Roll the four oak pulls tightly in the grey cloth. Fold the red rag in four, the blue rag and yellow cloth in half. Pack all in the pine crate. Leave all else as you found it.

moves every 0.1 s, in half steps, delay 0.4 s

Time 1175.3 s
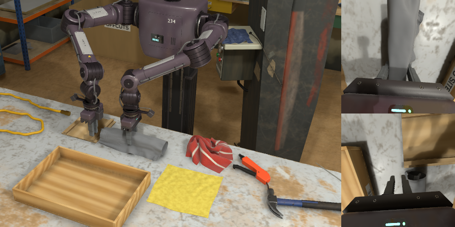C532 R426761625500600500537500593018e401657687 L467767626501600500466501406044e533663629

L502490502
hold
hold
hold
hold
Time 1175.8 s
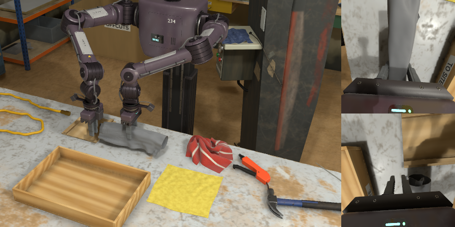C532 R426761625500600500537500593018e401657687 L467761626501600500466501406044e534660629

hold
hold
hold
hold
hold
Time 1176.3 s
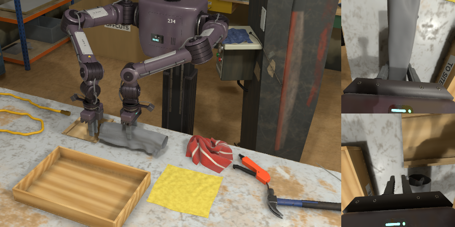C532 R426761625500600500537500593018e401657687 L467761626501600500466501406044e534660629

R500498504 L502496504502500500500
R493490511 L508498515511500495500
R486482520e491484511 L513500529523500491500
R485478526 L516500534529502489500
R485478528 L518498534531502488500e473502509
R485478526 L518498534529500489500e469494512
R485478526 L516498534529500489500e465504512
R483478526 L518498534529500489500e465508514
R485480526 L516500530527502491507e464508518
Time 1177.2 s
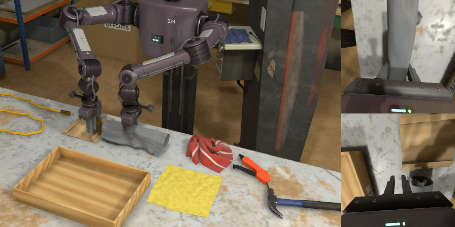C532 R423757629500600500537500593018e397654692 L469762631508598518466520408046e530662630

R492482531 L507504511517502494500e462508520
R498486536 L499512492
R500486538 L496516482
R502486538 L498516482
R502488538 L496516482
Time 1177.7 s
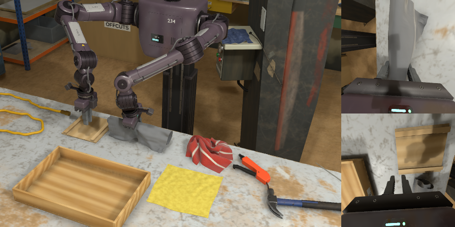C532 R418752635500600500537500593018e393651697 L473762639517589541469545416045e524663633

R502488536 L496516482
R503492524 L494512479496500502500
L493508475492500503500
L493508475490500503500
L493508475490500503500
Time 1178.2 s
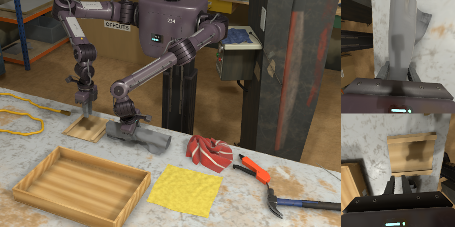C532 R418749645500600500537500593018e388649706 L471767635518588544469547418045e517666637

R502498502 L493506475490500503500
L493508473491500505500
L491510471487500506500
L490512469483500506500
L490512469481500508500
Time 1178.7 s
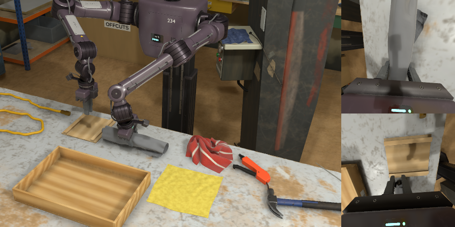C532 R418748648500600500537500593018e387649708 L468770627516591538468541415045e512669640

L492512469481500508500
L492508469483500508500
L491504471483502508500
L491502471483500508507e504514498
L491500471485500506500e498518502
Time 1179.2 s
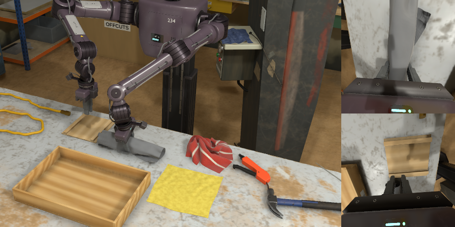C532 R417748648500600500537500593018e387649708 L464771619511596526466528410045e514669639

L493502471487500506500e496510502
L491500471487500506500
L491500471485500506500
L491502471487500506500
L491500473493500505500
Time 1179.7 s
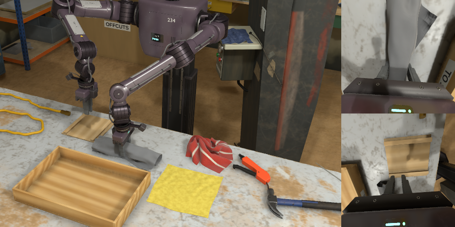C532 R418748648500600500537500593018e387649708 L461773610505599511464512407044e516670638

L493502475
L493502473498500500500
L491500475e456532541
L495498489e471522529
Le487512514
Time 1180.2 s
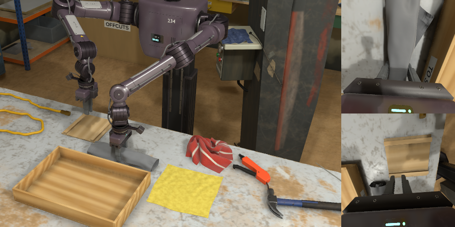C532 R418748648500600500537500593018e387649708 L457773601501600501464501407044e514672640

L506500503
hold
hold
hold
hold
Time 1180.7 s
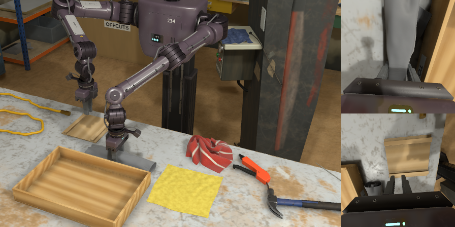C532 R417748648500600500537500593018e387649708 L455774597501600500464500407044e508675645

hold
L521494528
L532484553502502500500
L536480570
L540492588502502500507
L541500598500500500500
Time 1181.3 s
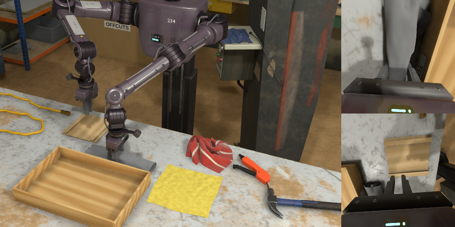C532 R417748648500600500537500593018e387649708 L456774599501600500464500407044e512674642

L542502600
L541504598
L543506598
L543504598
L543502598
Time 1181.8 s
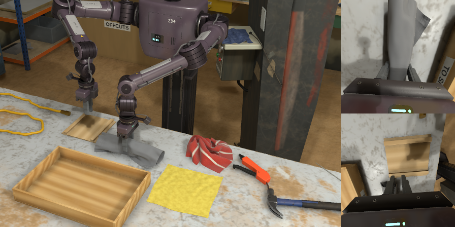C532 R418748648500600500537500593018e387649708 L466770621500600499463499407045e532667630

L541502596e512504497
L541502596e502502500
L541500596e492500503
L541500596e492508503
L541502594e487516506
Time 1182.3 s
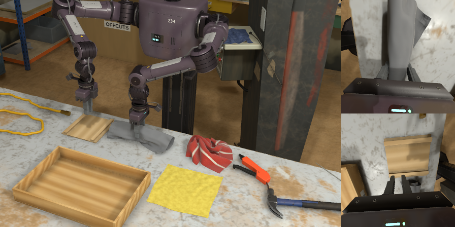C532 R418748648500600500537500593018e387649708 L476771647500600499463499407045e539668627

L541502594e481520508
L536504582e481522508
L527508563e479520510
L522512554e479520510
L520512548e479518510
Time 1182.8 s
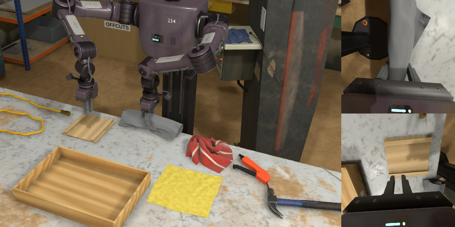C532 R417748648500600500537500593018e387649708 L486771670500600500463500407045e538670628

L516518534
L508534513
L502532502
L502514498
L502500500
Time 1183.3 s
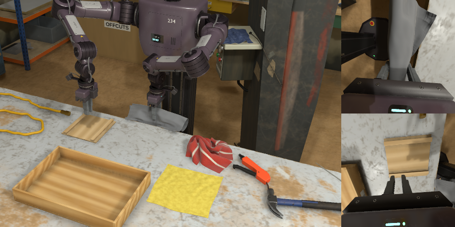C532 R417748648500600500537500593018e387649708 L493775686501600500463500407044e531677631

hold
hold
hold
hold
hold
